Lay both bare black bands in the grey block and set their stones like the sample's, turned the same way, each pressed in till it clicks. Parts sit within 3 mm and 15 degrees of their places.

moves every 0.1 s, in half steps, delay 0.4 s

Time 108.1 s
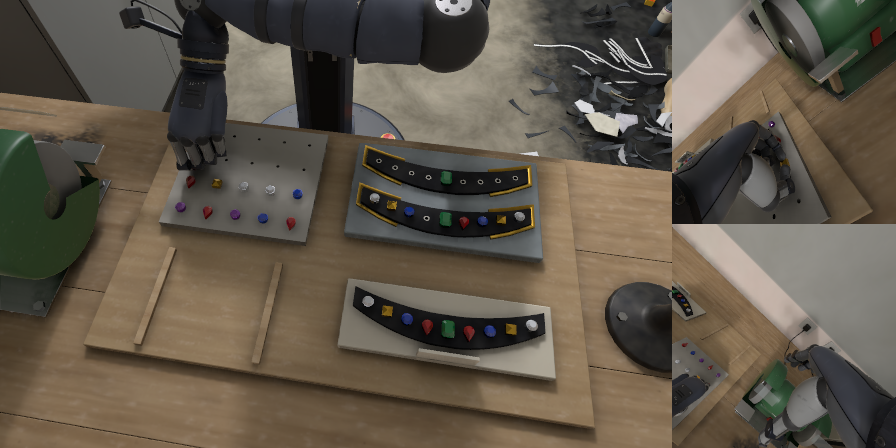C560 R418564356500600500501500400096t515488623i521606624m504606625r487607622l472604602e362559418 L448643362499600496519504598001t517465607i519443609m507457574r490460566l479461559e532594372

L504478501m500500497r500500497
L518462498t501494497i501506497m500500497r500500497l500500498
L539454495500498500500m500500497r500500497l500500498
L570464491
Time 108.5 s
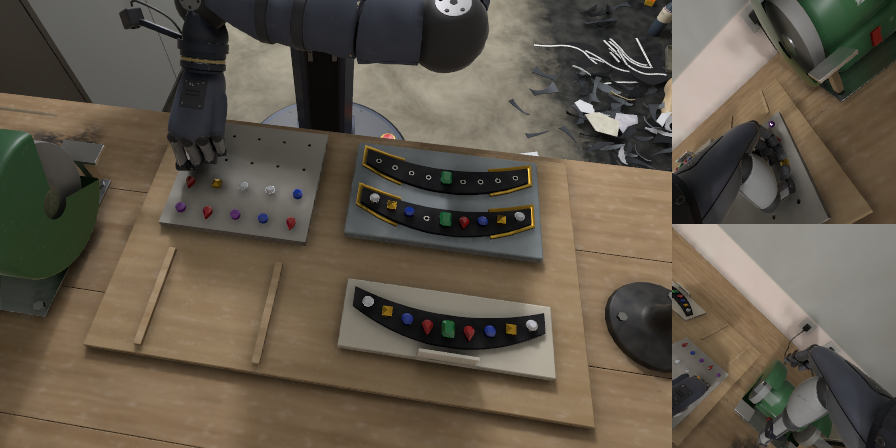C560 R418564356500600500501500400096t515488623i521606624m504606625r487607622l472604602e362559418 L448643362499600496519504598001t518465606i519443608m507457571r490460563l479461557e532594371

L594480489m500500497r500499497l500499498e594484493
L607492486500498500500
L609498487
L607500488502498498500m500499498r499499499l500499499
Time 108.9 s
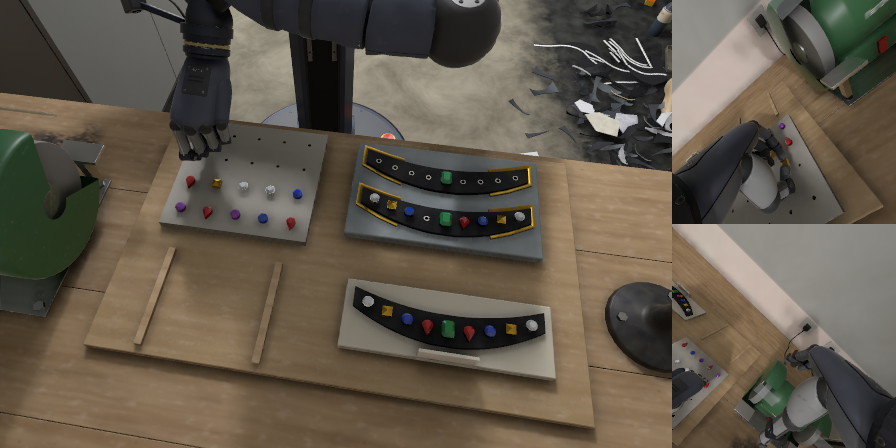C560 R418564356500600500501500400096t515488623i521606624m504606625r487607622l472604602e362559418 L454635362499600496518504598001t518465606i519443608m507456567r490460559l479460554e541591370

L607500488502498498500e612492525
L607500488
L609500489500498498500m500499499r500499499
L609500487
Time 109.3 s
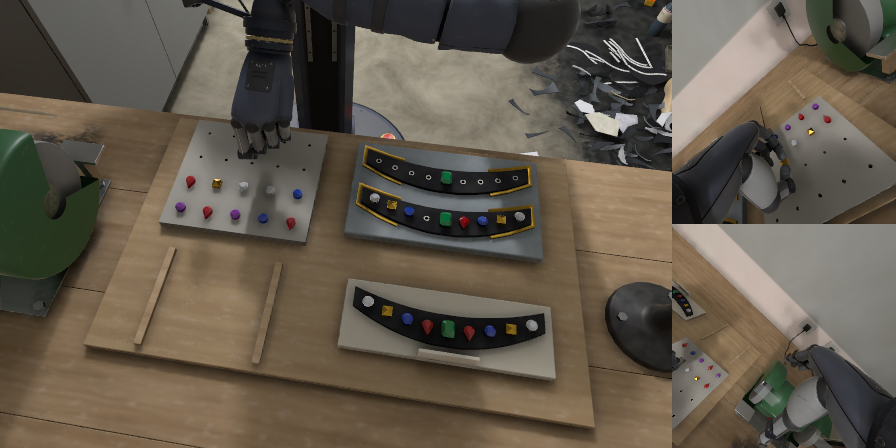C560 R418564356500600500501500400096t515488623i521606624m504606625r487607622l472604602e362560418 L477633359499600496517505598001t518465606i519443608m507456565r490459557l479459552e565590372

L607498486500498500500e606492567
L607500488502498500500e597484574
L607502488502498498500
L607500486500498500500
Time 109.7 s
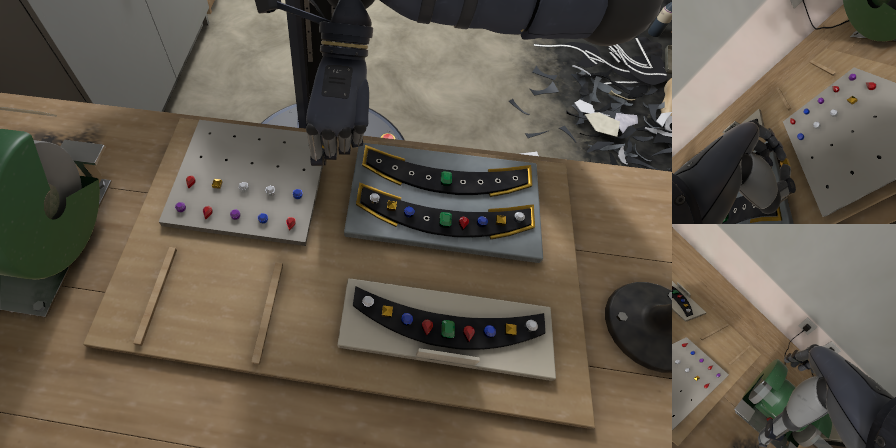C560 R418564356500600500501500400096t515488623i521606624m504606625r487607622l472604602e362560418 L502634356500600496516504599001t518465606i519443608m507455563r490458556l478458551e590589382

L609498487500498500500
L609500489
L605500488500498500500
L590504488500496500500e540484578
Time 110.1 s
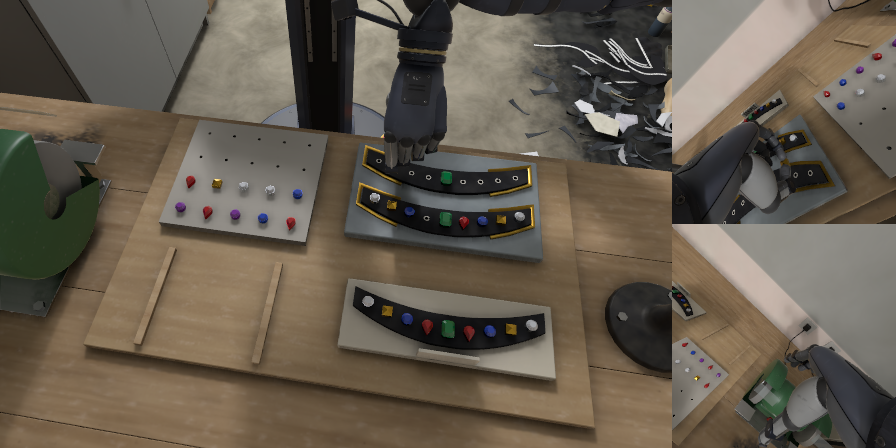C560 R418564356500600500501500400096t515488623i521606624m504606625r487607622l472604602e362560418 L525633353500600497514503599001t518465606i519443608m507455563r490458556l478458551e611587400

L572508492e526488560
L547512494
L523514497
L508508499
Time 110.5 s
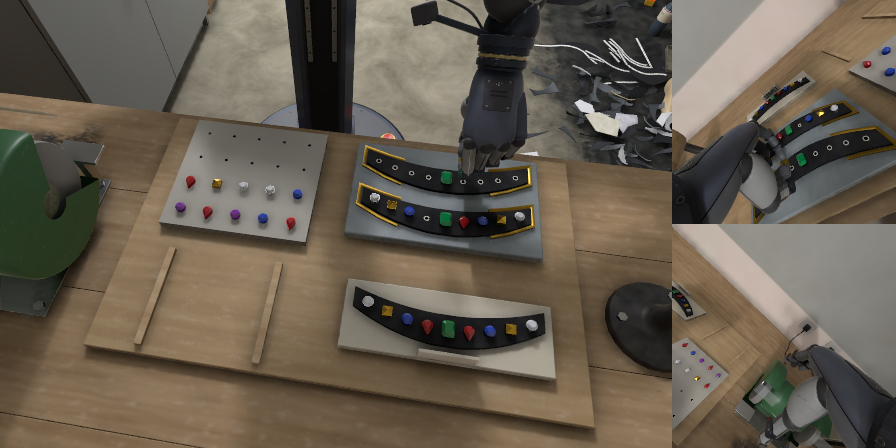C560 R418564356500600500501500400096t515488623i521606624m504606625r487607622l472604602e362559418 L549634351499600497513503599001t518465606i519443608m507455563r490458556l478458551e623584420

L502504500
hold
L500500500
hold
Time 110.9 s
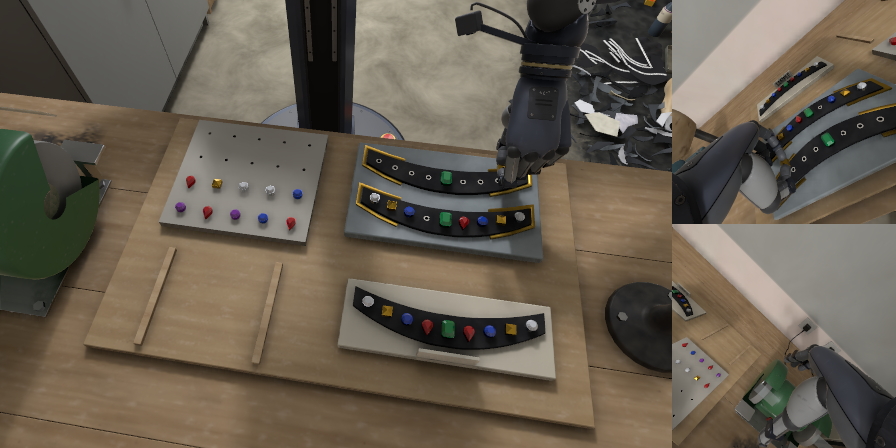C560 R418564356500600500501500400096t515488623i521606624m504606625r487607622l472604602e362559418 L558636349500600497512503599001t518465606i519443608m507455563r490458556l478458551e625584426

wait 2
L502508500
L502518500
L502520500
L500514500
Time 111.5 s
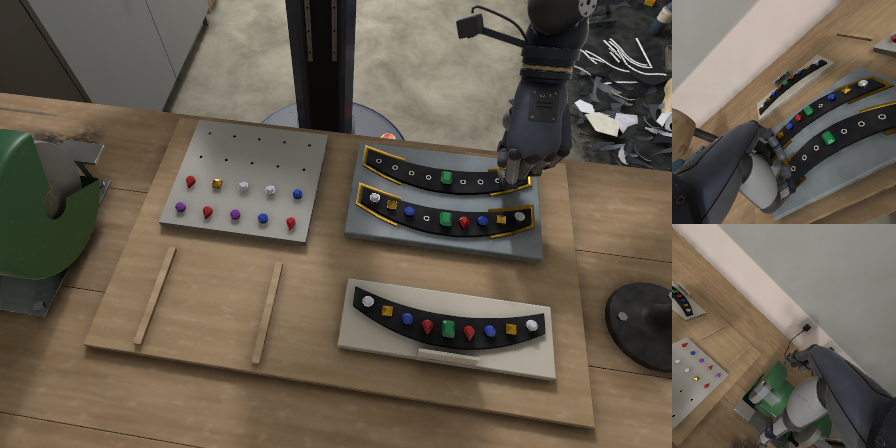C560 R418564356500600500501500400096t515488623i521606624m504606625r487607622l472604602e362559418 L558636349500600497512503599001t518465606i519443608m507455563r490458556l478458551e625584426

L500512500
L500510502
L500506502
hold
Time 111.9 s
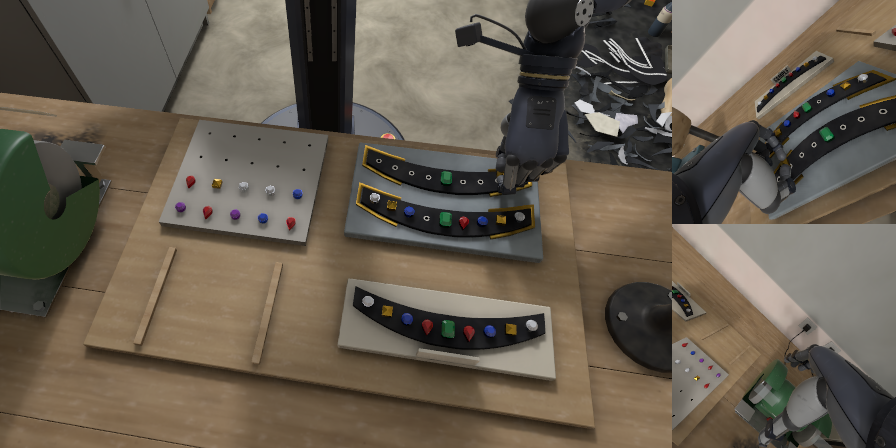C560 R418564356500600500501500400096t515488623i521606624m504606625r487607622l472604602e362559418 L558640349500600497512503599001t518465606i519443608m507455563r490458556l478458551e625585426

hold
L500508500t500489495i501510495m500501501r500500501
L500516500t501484491i503515491
L500522500t501482490i503516490r500499500
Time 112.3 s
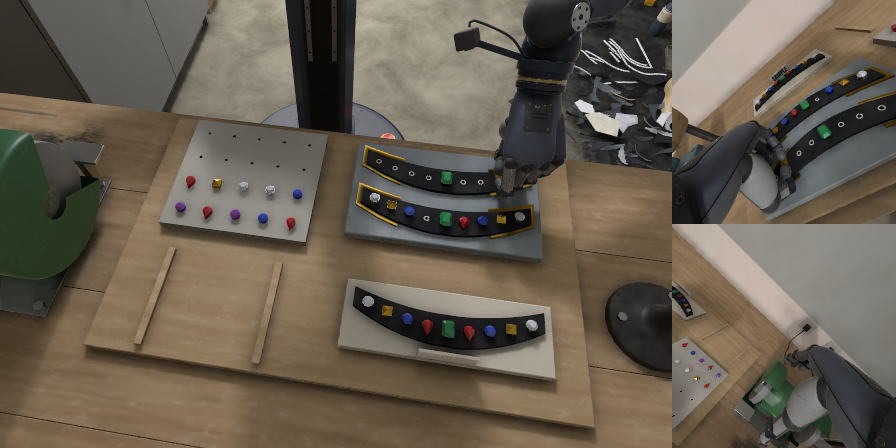C560 R418564356500600500501500400096t515488623i521606624m504606625r487607622l472604602e362559418 L558641350500600497512503599001t519465606i519443608m507455563r490458556l478458551e625586426

L500526500
L500526500m500499499
hold
hold
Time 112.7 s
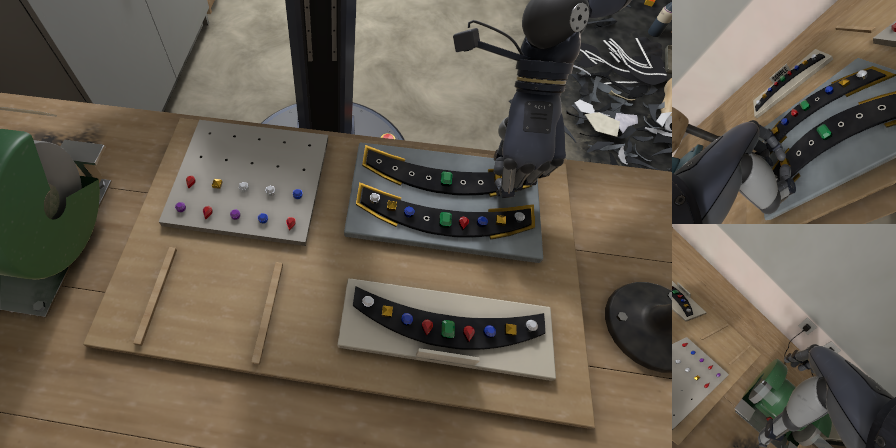C560 R418563356500600500501500400096t515488623i521606624m504606625r487607622l472604602e362559418 L558642349500600496512504599001t518466606i519443607m507456563r490458557l478458551e625586426

L500512500
L500502500t501487494i501513493
L500500500t500495498i500505498
Lt500501499i500499499
Lt499503499i499498499
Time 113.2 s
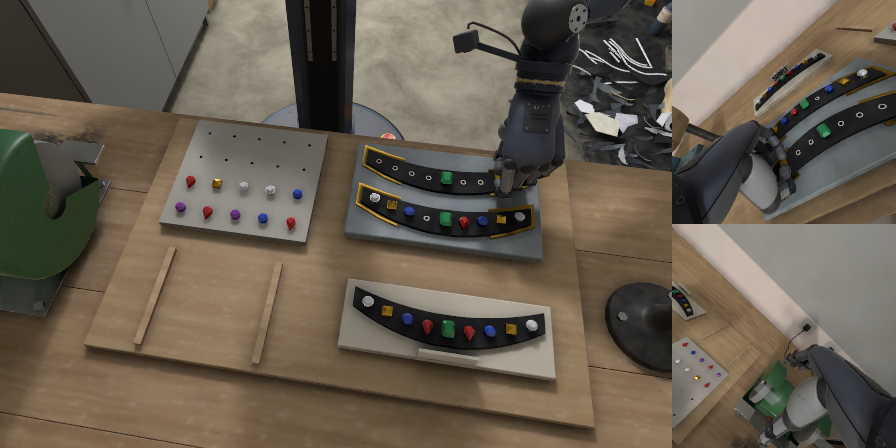C560 R418564356500600500501500400096t515488623i521606624m504606625r487607622l472604602e362560418 L558642350500600496512504599001t519466605i520443608m507455563r490457556l478458551e625586426

Lt500504501i500497500
Lt500502500
L500498500i499497500m500501502r500501502l500501501
L500490500t499499500m500502506r500502504
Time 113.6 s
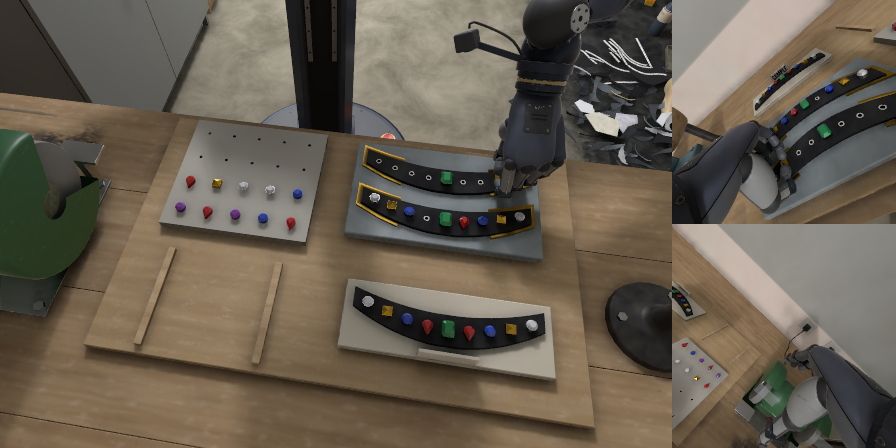C560 R418564356500600500501500400096t515488623i521606624m504606625r487607622l472604602e362559418 L558642350500600497512503599003t519467605i520442607m507455563r490457556l478458551e625586426

L496478499t499500501i498498500m500502507r500501504l501502505
L480466499m500501507r500500504l500500504
L456460496m500500506r500501506l501501506
L428470494500502500500t500497499i500502499m500499503r500501504e473494434
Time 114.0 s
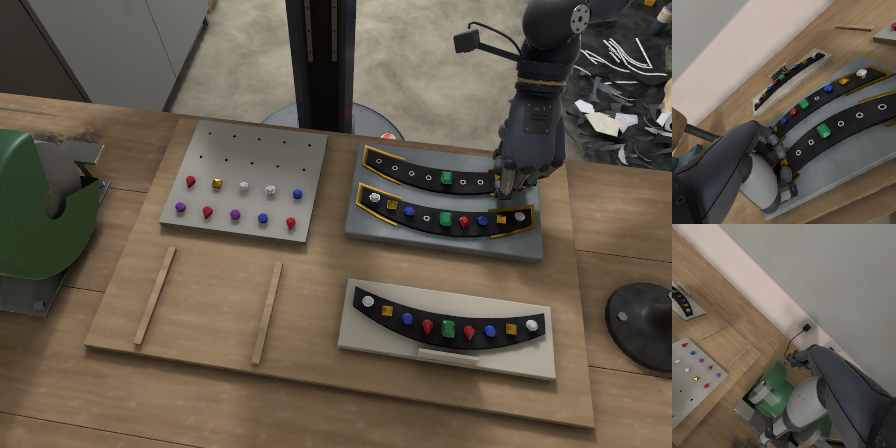C560 R418564356500600500501500400096t515488623i521606624m504606625r487607622l472604602e362559418 L558641350500600497512503599006t519469605i519439607m507456565r490458558l478459552e625586426

L406484493t499500500i500500501m500499502r500501503
L396494494t500498499i500502499
L394498494498502500500t500500501i500500501
L394500494
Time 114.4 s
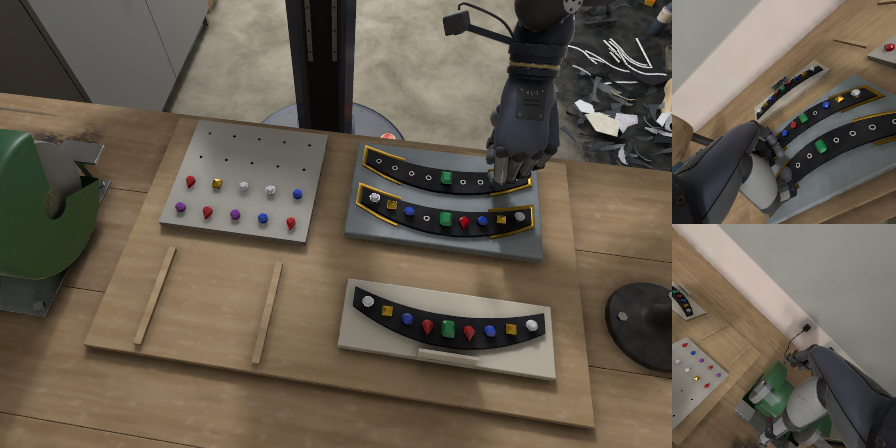C560 R418564356500600500501500400096t515488623i521606624m504606625r487607622l472604602e362560418 L549634349499600497513503599005t518468606i518438607m507457573r490459565l479461559e622585417

L394500494e417504412
L394500494e412500419
L394500492500502500500e407504429
L396502492e405506439
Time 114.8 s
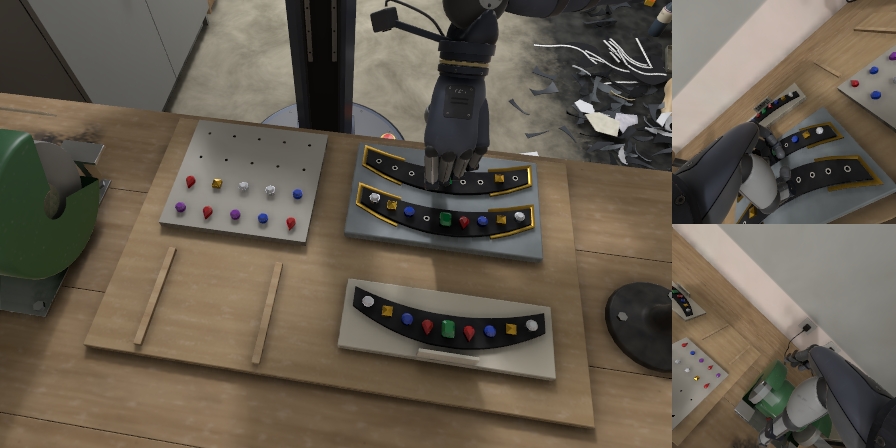C560 R418564356500600500501500400096t515488623i521606624m504606625r487607622l472604602e362560418 L525633347500600496514504599004t518467606i518439608m507456574r490460566l479461559e608587396

L400502494e406508449
L412506496e419504461
L430512497498502502500
L458514498
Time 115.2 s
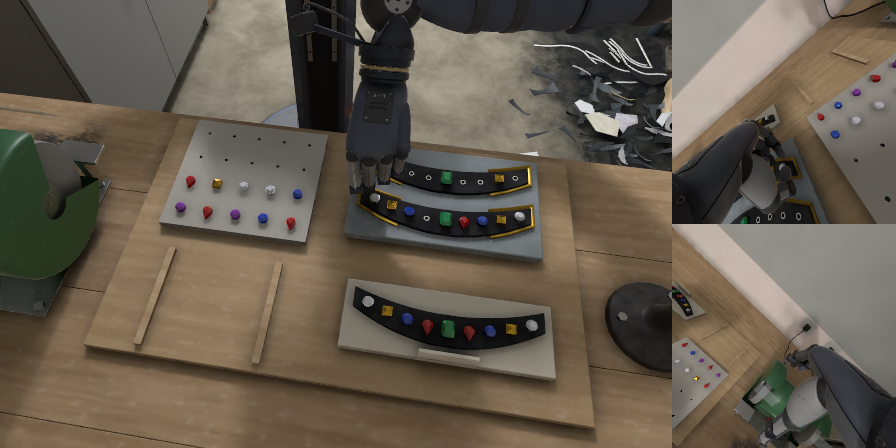C560 R418564356500600500501500400096t515488623i521606624m504606625r487607622l472604602e362559418 L502633346500600496515503599005t518467607i518438608m507456574r490460566l479461559e587588380

L482514500
L496510499
L500504500
L500502500
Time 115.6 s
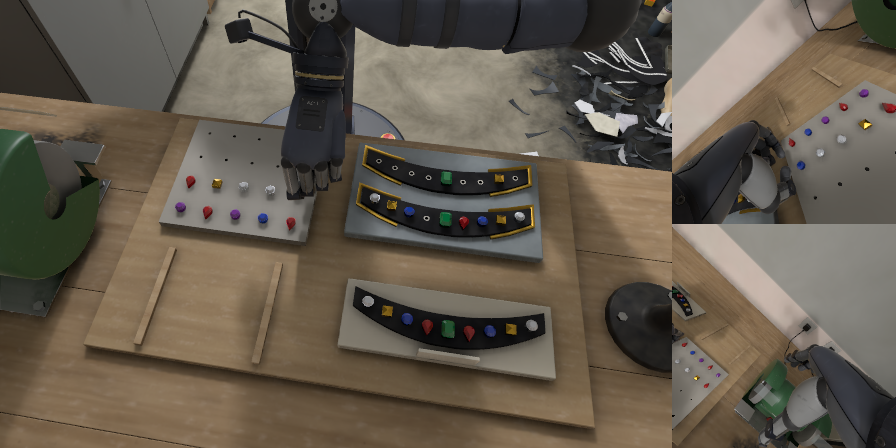C560 R418564356500600500501500400096t515488623i521606624m504606625r487607622l472604602e362560418 L486635345500600496515504599005t518467607i518438608m507456574r490460566l479461559e572589374

hold
hold
hold
L500512502
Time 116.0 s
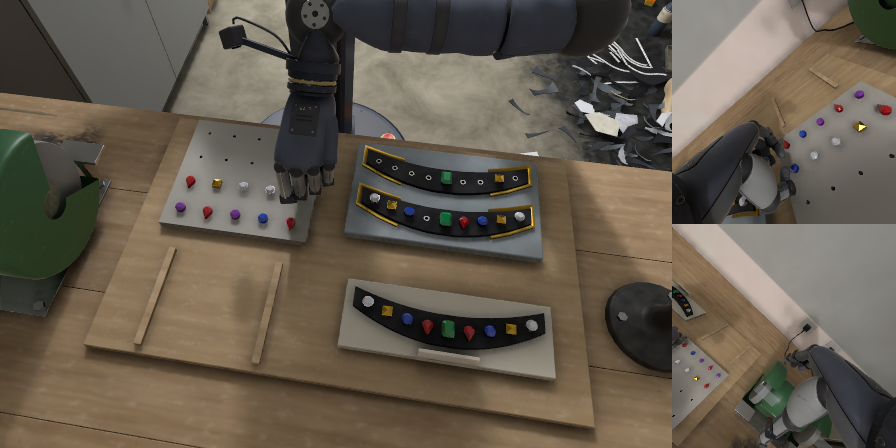C560 R418564356500600500501500400096t515488623i521606624m504606625r487607622l472604602e362560418 L485637345499600496515504599005t518467607i518438608m507456574r490460566l479461559e571590373

L500524502
L500526502
L500522500
L500516500
L500510500
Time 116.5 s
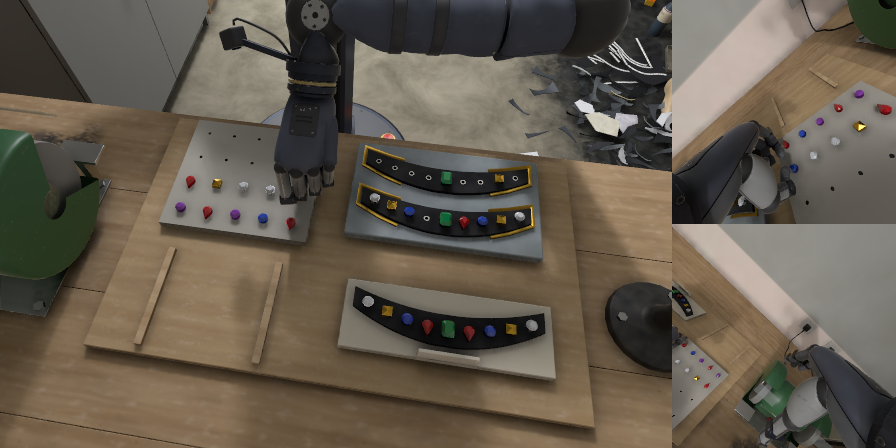C560 R418564356500600500501500400096t515488623i521606624m504606625r487607622l472604602e362560418 L485639345499600496515504599005t518467607i518438608m507456574r490460566l479461559e571592374

hold
hold
Lt500496500i501505500
Lt500495500
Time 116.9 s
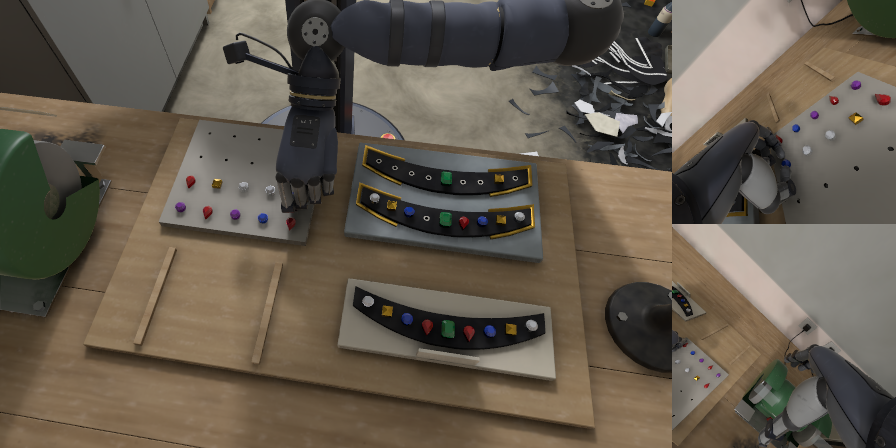C560 R418564356500600500501500400096t515488623i521606624m504606625r487607622l472604602e362560418 L485643345499600496515504599005t518467607i518438608m507456574r490460566l479461559e571594374

Li501506500
Lt500500498i500502498
Lt500498497i500504497m500500498r500500498l500500499
Lm500500497r500500497l500500497
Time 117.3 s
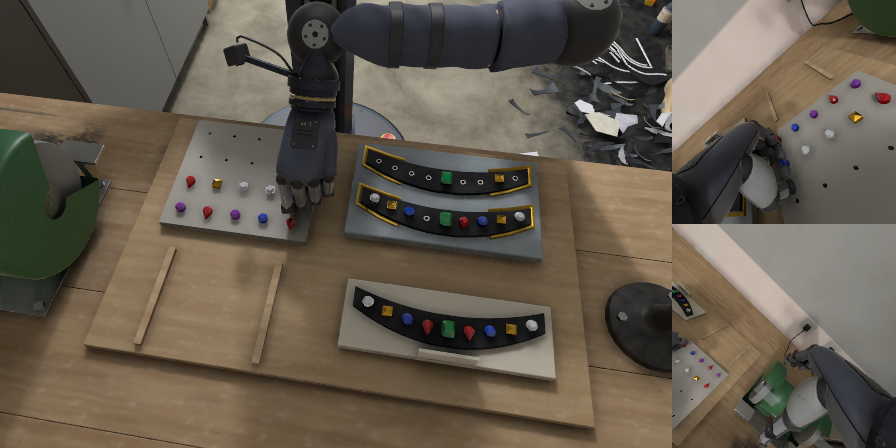C560 R418564356500600500501500400096t515488623i521606624m504606625r487607622l472604602e362560418 L485643345499600496515505599002t518465607i519441609m507456574r490460566l479461559e571594374

Lt501495498i501504498m500500497
L500492500t501496499i501503499m500500497r500500497l501500497
L502480500t501497499m500500497r500500497
L512464502m500500497l500499498
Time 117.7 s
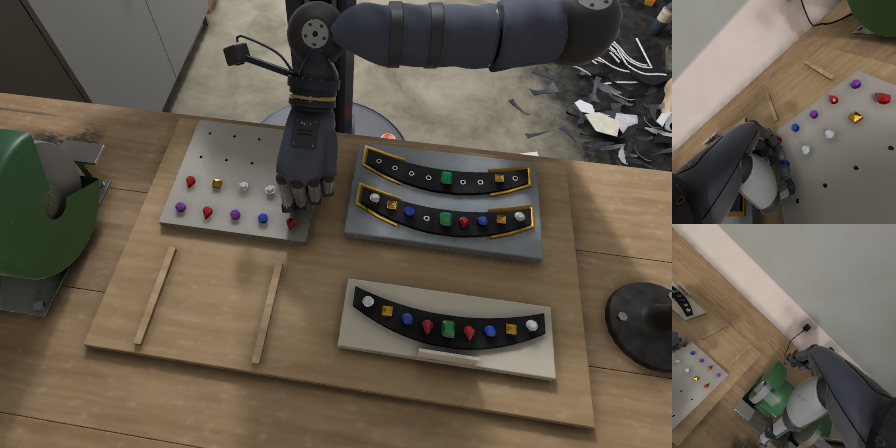C560 R418564356500600500501500400096t515488623i521606624m504606625r487607622l472604602e362560418 L485643345499600496515504599002t517466606i518442608m507456572r490460564l479461558e571594374

L528456502500502498500r500499498
L558462504e556470518
L584474505e584478534
L596488507e593486545
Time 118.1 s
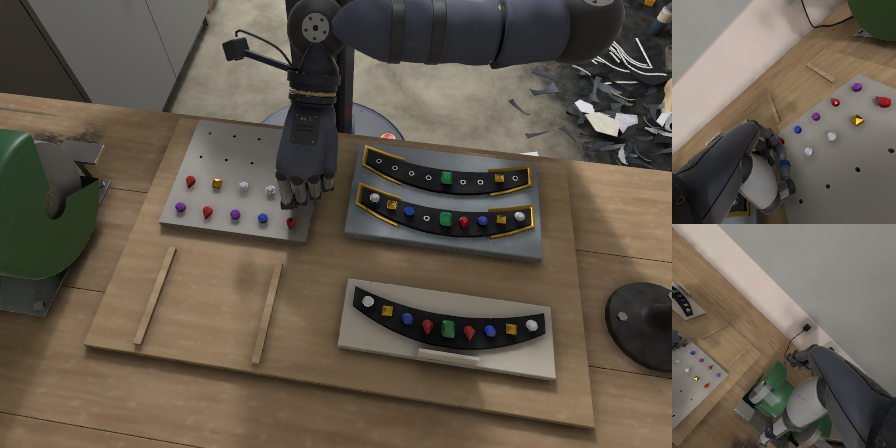C560 R418564356500600500501500400096t515488623i521606624m504606625r487607622l472604602e362560418 L486639345499600495515505599002t518466606i519442608m507456568r490460561l479461555e572592374

L600496508502500500500
L600498506
L600500506
L600500508
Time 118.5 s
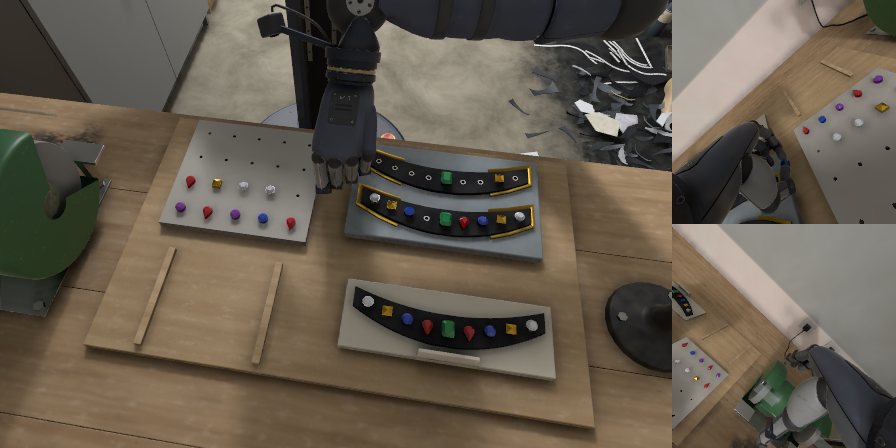C560 R418564356500600500501500400096t515488623i521606624m504606625r487607622l472604602e362559418 L503633346500600495516505599002t518466606i519442608m507456567r490459560l479460554e588587381

L600500508502502500500e575488585
L600502508e568486590
L596502505e559488589
L580504505
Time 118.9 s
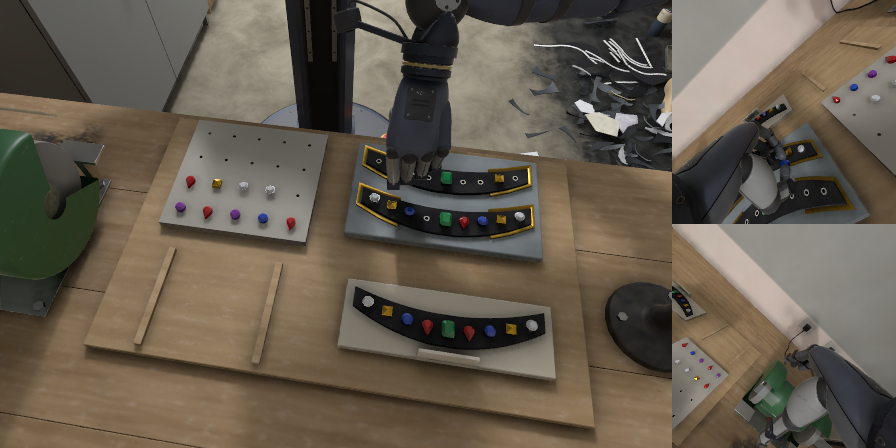C560 R418564356500600500501500400096t515488623i521606624m504606625r487607622l472604602e362560418 L525633347500600496516504599002t518466606i519442608m507456567r490459560l479460554e608587397

L564508505
L540512503
L518512500
L506508499500500498500
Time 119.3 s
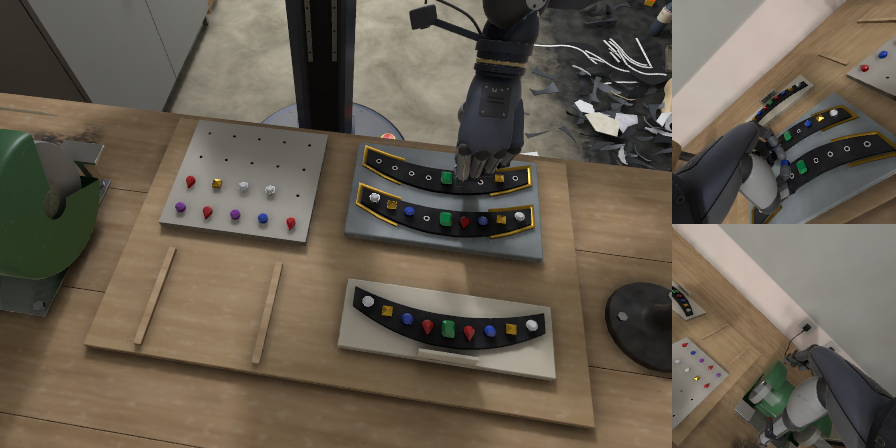C560 R418564356500600500501500400096t515488623i521606624m504606625r487607622l472604602e362560418 L546633349499600497517503598002t518466606i519442608m507456567r490459560l479460554e621585416

hold
hold
hold
hold
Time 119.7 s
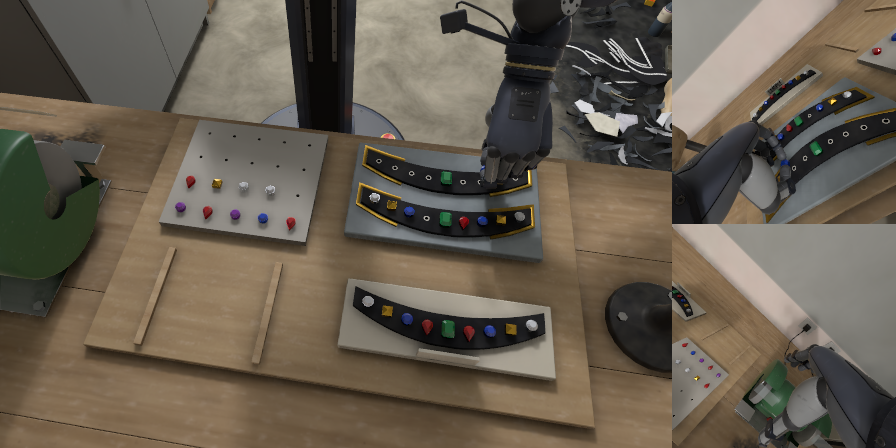C560 R418564356500600500501500400096t515488623i521606624m504606625r487607622l472604602e362560418 L552636349500600497517503598002t518466606i519442608m507456567r490459560l479460554e623585421

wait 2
L500510500500500502500
L500520500
L502520500
L500516500
L500514500
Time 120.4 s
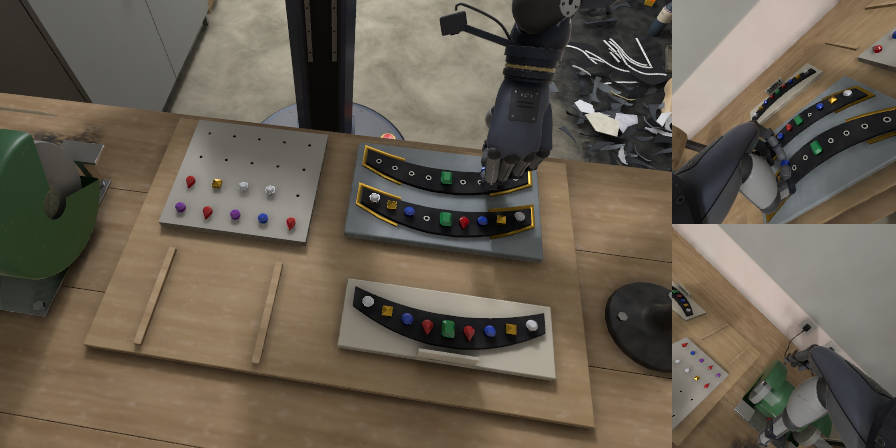C560 R418564356500600500501500400096t515488623i521606624m504606625r487607622l472604602e362560418 L552637349499600497517503598002t518466606i519442608m507456567r490459560l479460554e623585421

L500510500
hold
hold
L500510500t500496498i500504498
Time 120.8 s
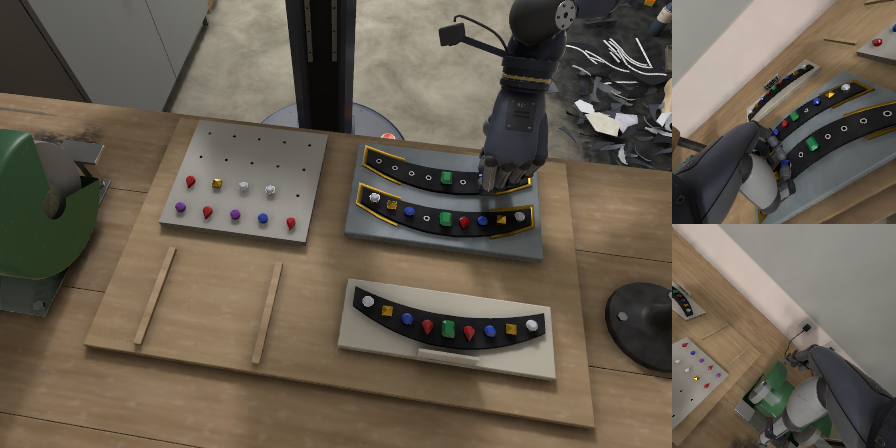C560 R418564356500600500501500400096t515488623i521606624m504606625r487607622l472604602e362560418 L552641349499600497517503598002t518466606i519442608m507456567r490459560l479460554e623586421

L500516500t500494497i500505497m500500498r499499499l500499499
L500522502t501493497i501507497m500500497r499499498l500499498
L500526500t501492497i501508496r500499498
Lt502491497i502510496m500499498r500499498l500499498
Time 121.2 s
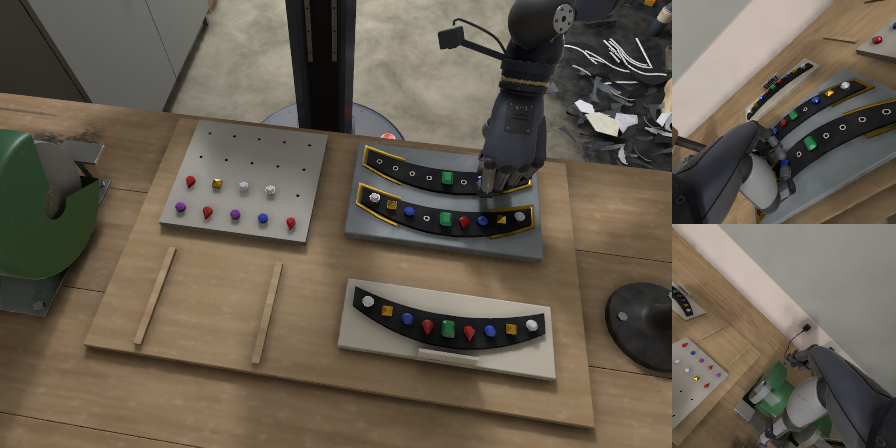C560 R418564356500600500501500400096t515488623i521606624m504606625r487607622l472604602e362560418 L552641349499600496517504598002t518466606i519442608m507456567r490459560l479460554e623587421

Lt501489496i502511495m500499498r500499498
Lt501488495i502512494
Lt501487495
hold
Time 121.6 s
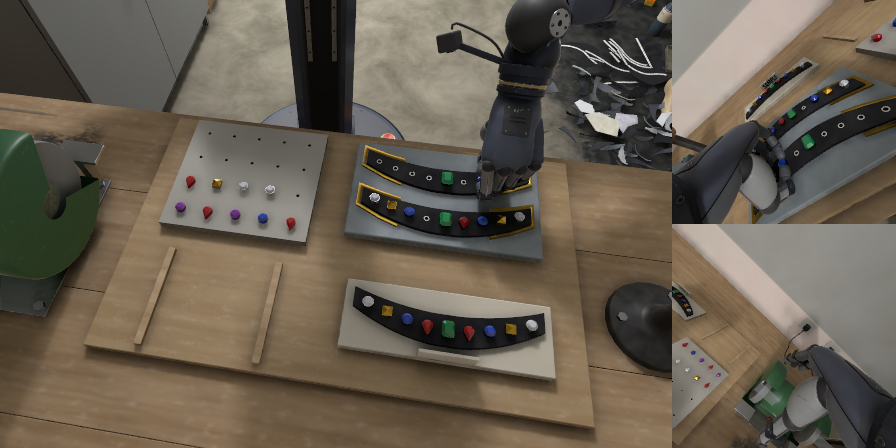C560 R418564356500600500501500400096t515488623i521606624m504606625r487607622l472604602e362560418 L552643349499600496517504598002t518466605i518441607m507455564r490457557l478458552e623587421

L502512500
L502506500
L500504500
L500500500t501490496i502510496
Lt501497498i501503498
Lt500501499i500499499
Lt500503500i500498499
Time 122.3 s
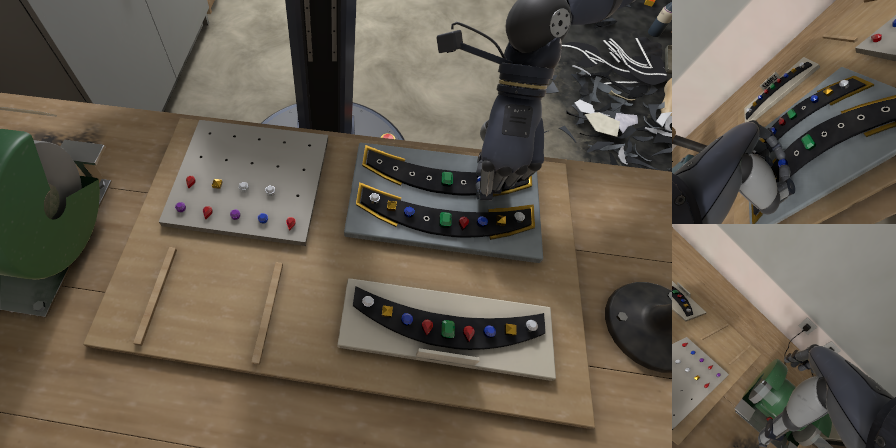C560 R418564356500600500501500400096t515488623i521606624m504606625r487607622l472604602e362560418 L552643349499600496517504598002t517466606i518441608m507455563r490457556l478458551e623587421

Lt500504501i499496500
Lt499505500i499496500
Lt499504501
Lt500503500i500498500
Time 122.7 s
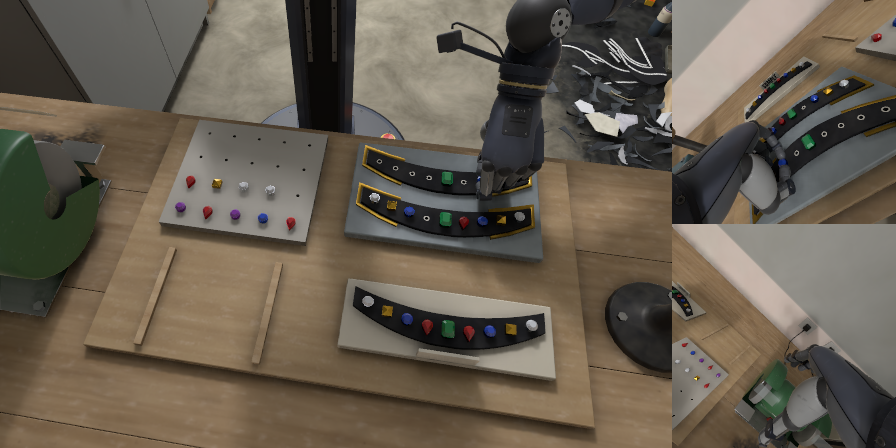C560 R418564356500600500501500400096t515488623i521606624m504606625r487607622l472604602e362560418 L552642349499600497517503598004t518467605i518440607m507455563r490457556l478458551e623587421

L500498500
L500490500
L498478500t500499500i500499500m500501502r500501502l500501501
L480464499m500501506l501502503
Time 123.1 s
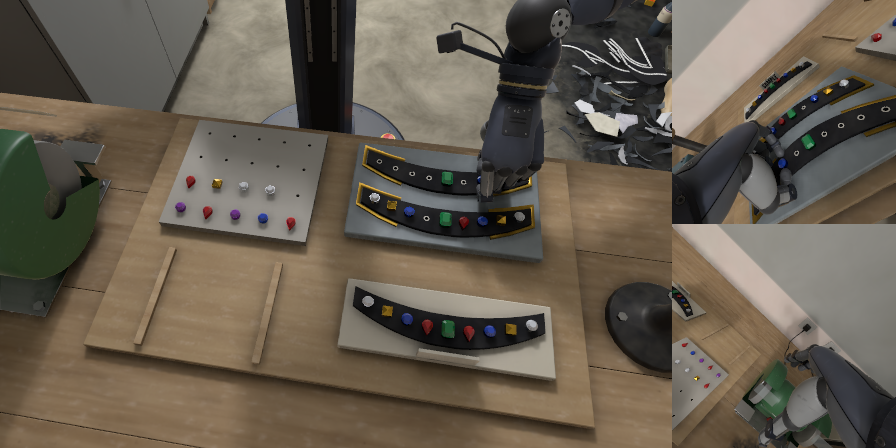C560 R418564356500600500501500400096t515488623i521606624m504606625r487607622l472604602e362560418 L552643349499600497517503598011t517471606i518436607m507455563r490457556l478458551e623587421

L456458500t500497501i500503501m499501511r500502509l501503508
L426468496t500499500i500502500e465494431
L402484497500500500500t501495499i501506498m500500503r500501504l500500503e446498408
L390494495t500500499i500502499m500500501r500500502l500500501e433504400
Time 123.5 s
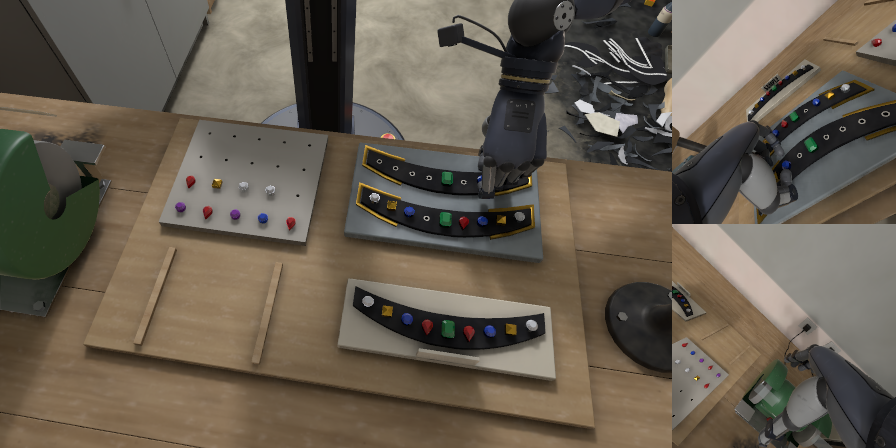C560 R418564356500600500501500400096t515488623i521606624m504606625r487607622l472604602e362560418 L550638349499600497517503598010t517471606i518435607m507456565r490458558l478459552e623586420

L389498497t501496498i501505498m500500499r500500499l500500499e420508402
L389498497t500500501i500499501m500500501r500500501l501500501e415508410
L389498497498498500500t500498500i500502500e408510417
L389500497t499501502i499498502e403508426
